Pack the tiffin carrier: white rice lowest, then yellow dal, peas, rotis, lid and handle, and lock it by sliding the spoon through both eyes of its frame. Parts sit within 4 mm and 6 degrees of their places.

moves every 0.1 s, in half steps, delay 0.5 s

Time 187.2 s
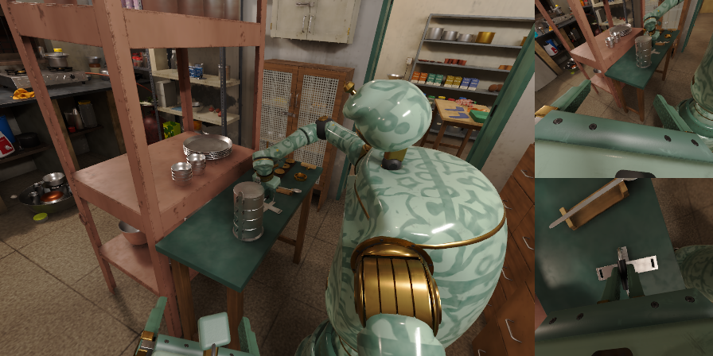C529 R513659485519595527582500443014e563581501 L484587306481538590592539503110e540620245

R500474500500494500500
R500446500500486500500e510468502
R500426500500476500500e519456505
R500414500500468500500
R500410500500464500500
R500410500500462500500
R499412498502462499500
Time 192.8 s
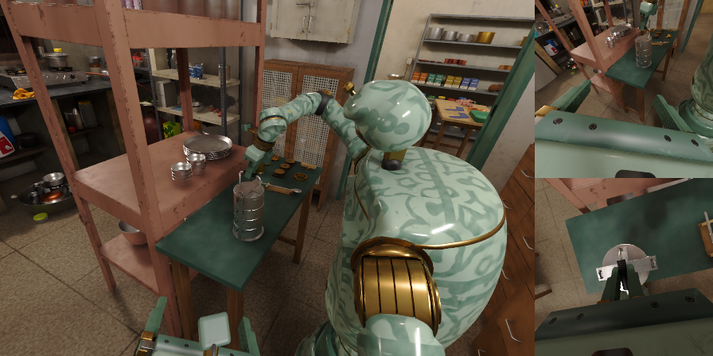C529 R491610445471594515547500589013e553554492 L484587306481538590592539503110e539620245

R502472500
R504446501500500500515
R507432504501498502500
R513434513503498505500
R529466532503498505500
R546506550503496505500
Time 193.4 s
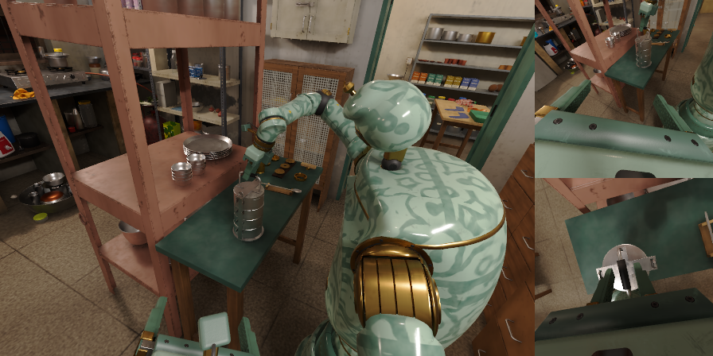C529 R491609445471595515547500589035e553554492 L484587306481538590592539503110e539620245

R555534562503496507500
R560550568503496507500
R562554568505496505500
R562556568505496505500
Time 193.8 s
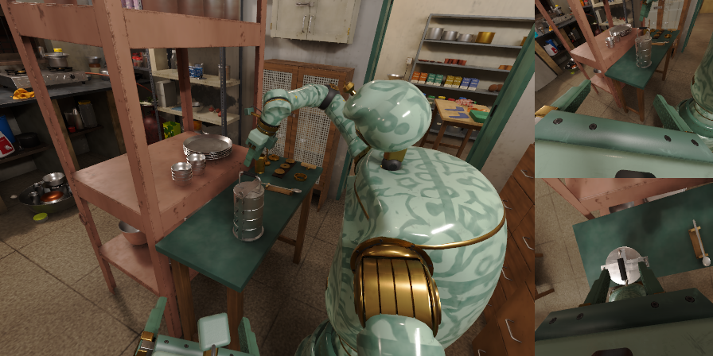C529 R493596447468594516545500589050e557548491 L484587306481538590592539503110e539620245

R562556568503496505500
R564556569503498505500
R564554569503498507500
R562554568503496505500
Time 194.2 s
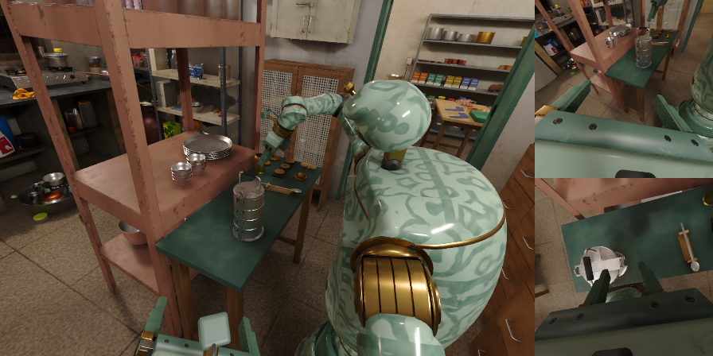C529 R505604460463592516542501591050e575557500 L484587306481538590592539503110e539620245

R561556570505496505500e612582455
R564556569505498505500e608578441
R564556569503498507500e601570429
R564556569503496505500e589554427
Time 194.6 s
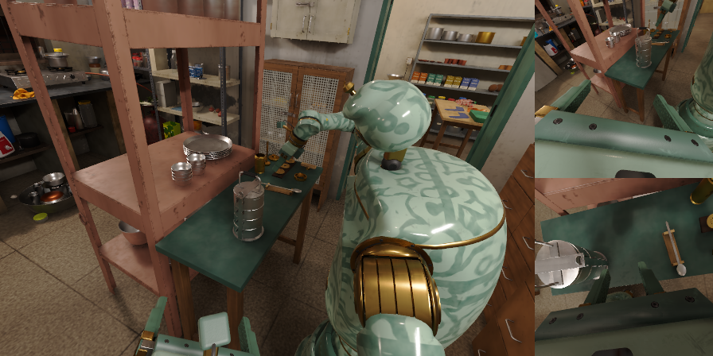C529 R518616475458589517540501592050e599575504 L484587307481538590592539503110e539620245

R564556569505496505500e575540427
R562556566505498505500e564532431
R557562561503498507500e543532438
R549566553503496507500e530528450
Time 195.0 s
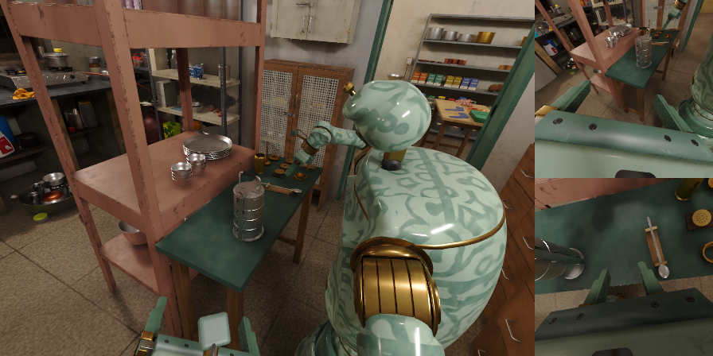C529 R532629490453587518537501593050e625593495 L484587306481538590592539503110e539620245

R531560534e518522467
R513548513501498502500e508508485
R503524503e505498495
R502508500
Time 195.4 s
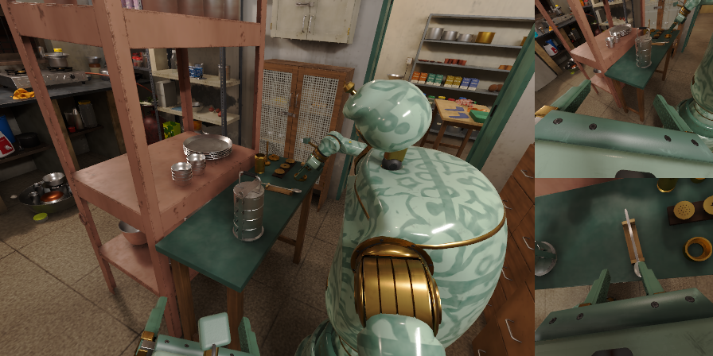C529 R544639503449584518534500594050e641603479 L484587306481538590592539503110e540620245

hold
R500498500
R498500500
R492516500e495492511
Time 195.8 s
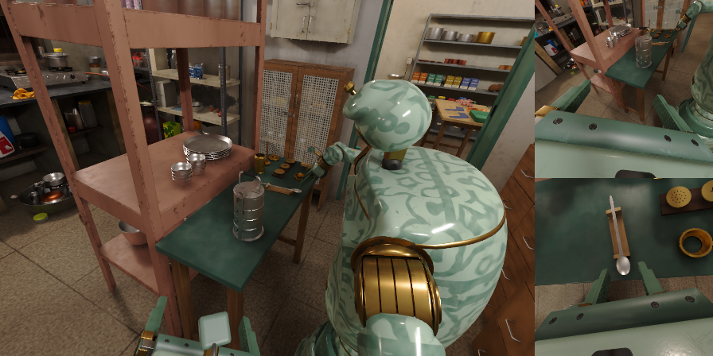C529 R551653511445582518532501595050e646607471 L484587306481538590592539503110e540620245

R481532502502502500500e489490520
R477542501
R479542501
R484532500
R490524500
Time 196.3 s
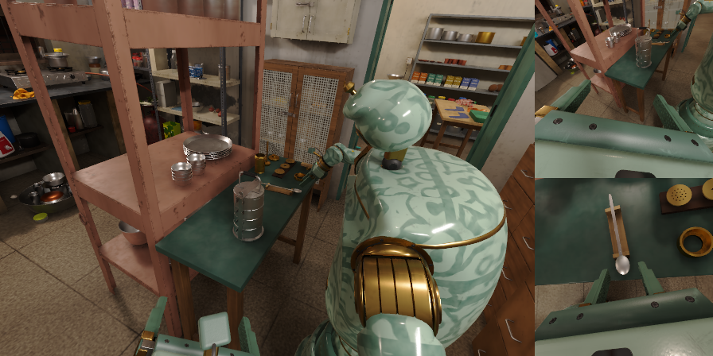C529 R551653511446582518532501595050e646607471 L484587306481538590592539503110e540620245

R494520501
R496516501
R498508501
hold
